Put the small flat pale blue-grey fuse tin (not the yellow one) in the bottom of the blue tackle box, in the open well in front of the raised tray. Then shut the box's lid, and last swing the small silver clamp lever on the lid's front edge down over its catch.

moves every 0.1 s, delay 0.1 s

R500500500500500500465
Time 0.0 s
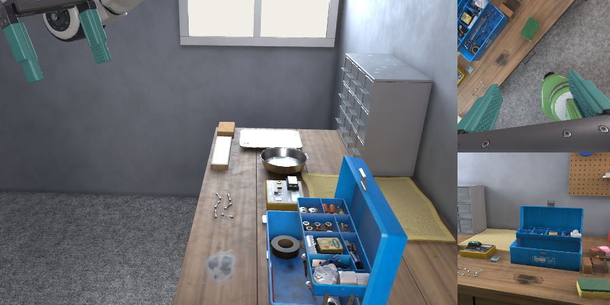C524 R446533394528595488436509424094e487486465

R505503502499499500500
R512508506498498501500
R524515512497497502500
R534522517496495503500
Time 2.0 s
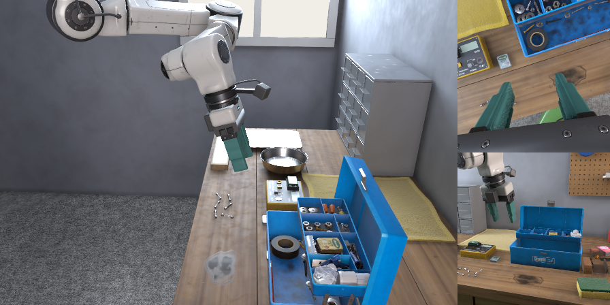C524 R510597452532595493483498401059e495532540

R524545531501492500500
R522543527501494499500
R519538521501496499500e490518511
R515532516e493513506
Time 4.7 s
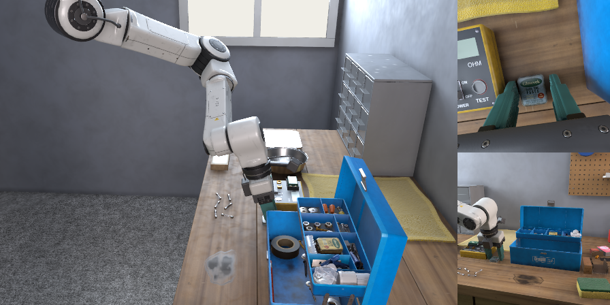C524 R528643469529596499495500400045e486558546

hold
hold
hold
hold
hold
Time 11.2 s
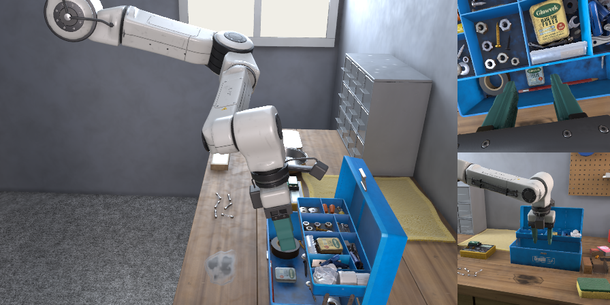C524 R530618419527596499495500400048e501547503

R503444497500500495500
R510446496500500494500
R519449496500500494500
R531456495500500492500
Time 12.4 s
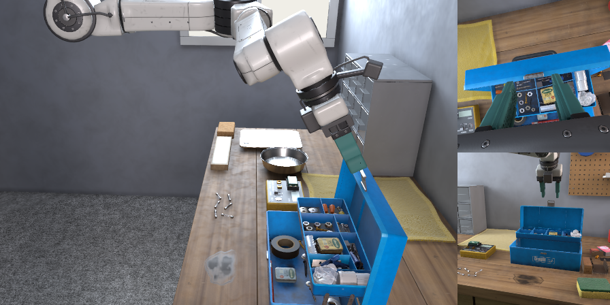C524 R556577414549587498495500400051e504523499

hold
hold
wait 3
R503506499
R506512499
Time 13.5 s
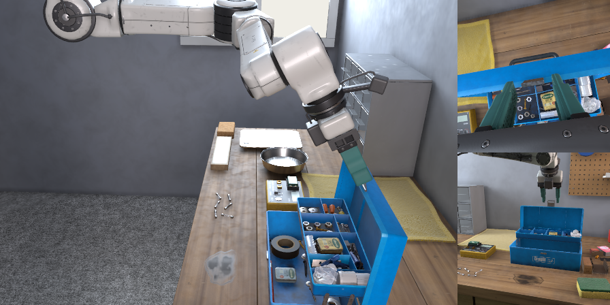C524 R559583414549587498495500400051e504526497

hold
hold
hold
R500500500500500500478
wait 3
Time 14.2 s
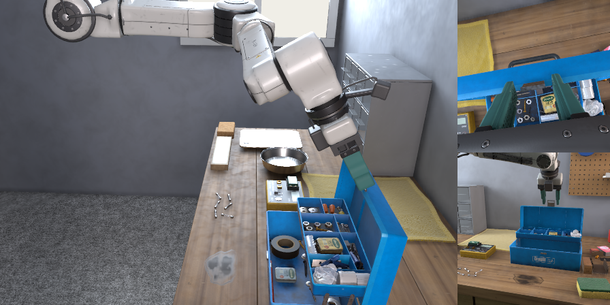C524 R560585414550587498495500400051e504528497

hold
hold
hold
hold
hold
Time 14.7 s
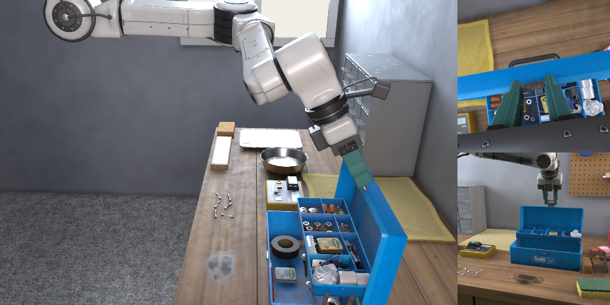C524 R560585414549587498495500400032e504528497

hold
R496499500500500499496
R489499500500500498500
R479499501500500497500
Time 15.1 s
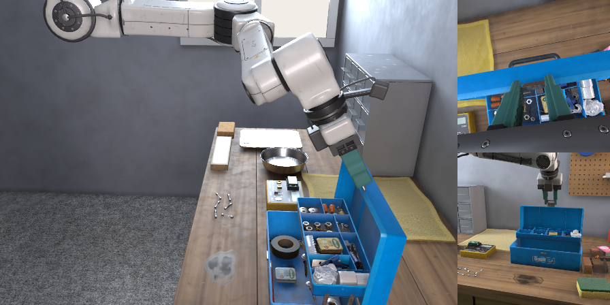C524 R559585414550586498495500400032e504528497

R469501502499500496500
R459506503499500495500
R453512503500500495500
R451519503500500494500
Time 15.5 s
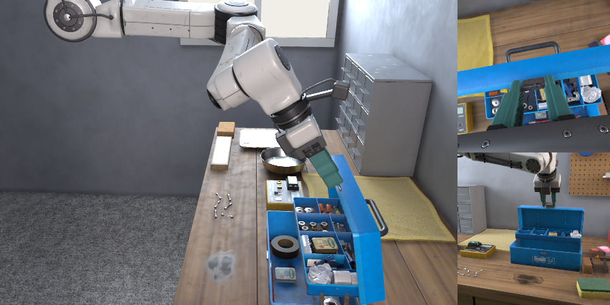C524 R545586415557582497495500400032e504529501

R453526503500500493500
R457532502500500493500
R462537502500500494500e496524490
R469539502499500494500e495525488
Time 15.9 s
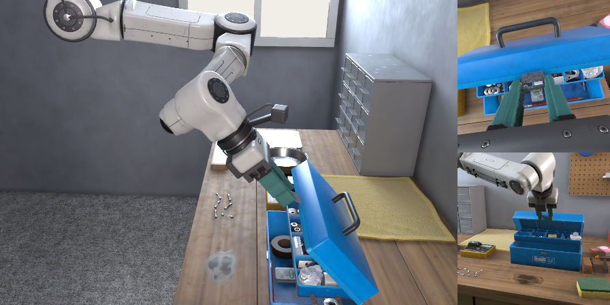C524 R526597416565576497496500400032e503536501

R475540501499500494500e494527489
R481538501500500495500e494525490
R487533501500500496500
R492527500500500497500
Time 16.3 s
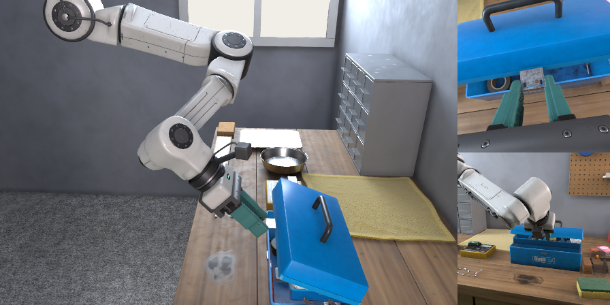C524 R517613416571571497495500400032e501547497

R495520500500500498500
R497513500500500498500
R498509500
R499506500
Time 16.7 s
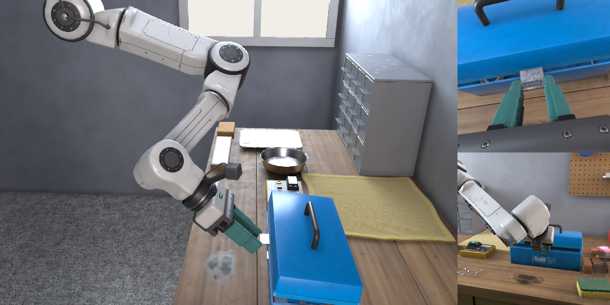C524 R515621416573568496495500400032e499553494

R499503500
R500502500
R500502500500500499500
R500502500
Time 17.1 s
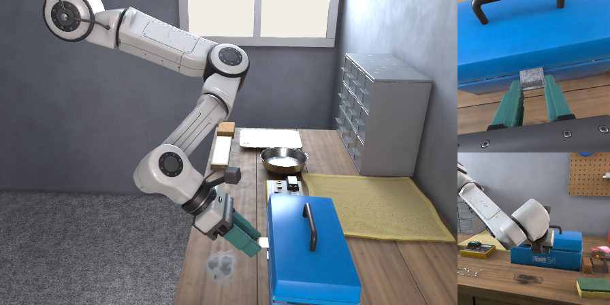C524 R514623416573568496495500400032e498554494

R500502500
R500502500
R500502500
R500502500
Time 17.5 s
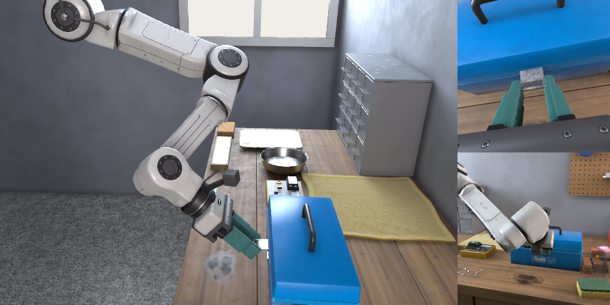C524 R514624416574567496495500400032e498555494

R500502500
R500502500
R500502500
R500501500500500499500
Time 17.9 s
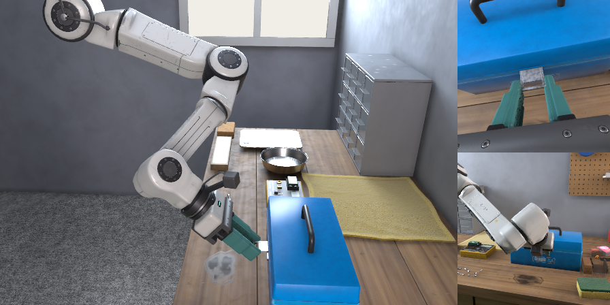C524 R514625416574567496495500400032e498556493

hold
hold
R501506500
R502510500
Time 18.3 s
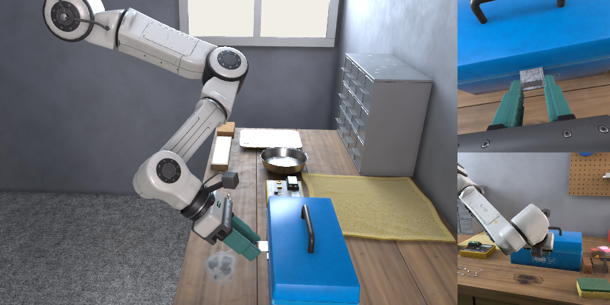C524 R514625416575567496495500400032e498556493

R504512500
R505511500500500501510e500500499
R504507500500500501509
hold
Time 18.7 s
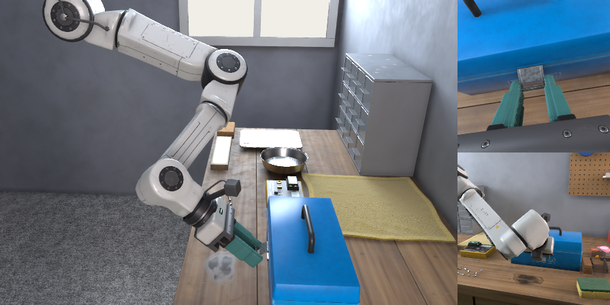C524 R516629416575566496495500400032e497557493

hold
hold
hold
R499499500
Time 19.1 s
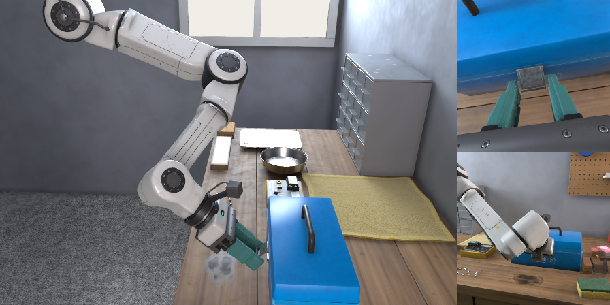C524 R516629416574567497495500400041e497557492

R491494501
R484489501500500500460
R487491501
R496497500
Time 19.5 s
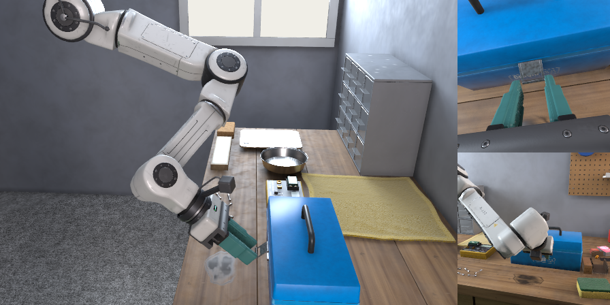C524 R512627416574567496495500400028e497557493

R503501500
R506503499
R508504500
R508504500
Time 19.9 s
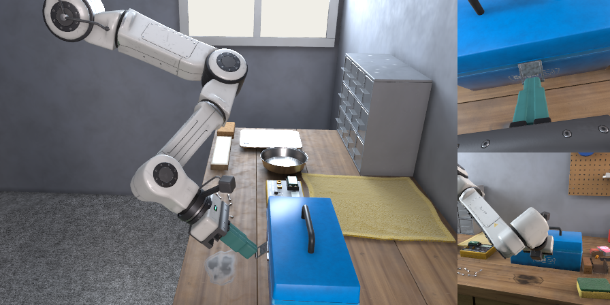C524 R513627416574567497496500400000e497557492

R508504500
R508504499
R507504500
R506504500
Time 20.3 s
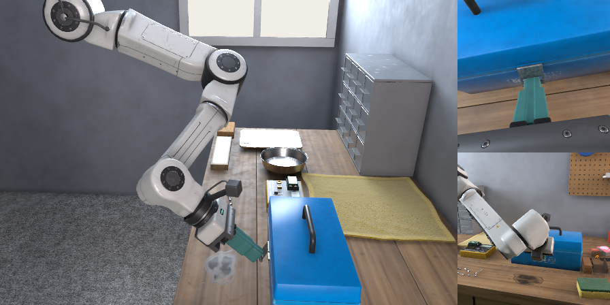C524 R516629416574567497496500400000e497557493

R505503500
R504502500
hold
R501500500
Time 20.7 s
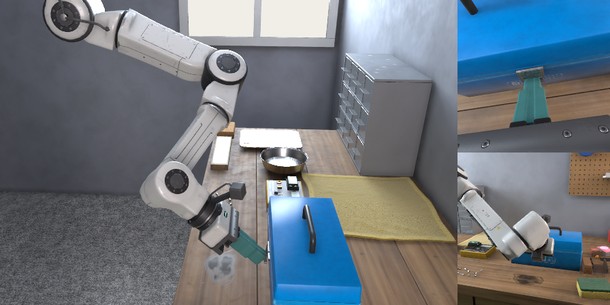C524 R517630416574567497495500400000e497558493

hold
hold
R498501499
R497502499
